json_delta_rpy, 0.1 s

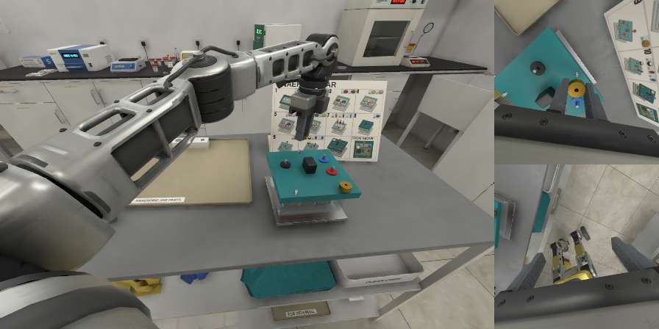R 331 -250 360, 0 0 -100, -29 -96 0, 110. L 609 144 184, 0 0 -100, 97 -24 0, 25. Base. Camera 115 43 450, 68 39 -62, 50 -86 0

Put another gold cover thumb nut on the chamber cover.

{"left": {"position": {"x": 0.4, "y": 0.0, "z": -0.1}, "grip": 0.18}}
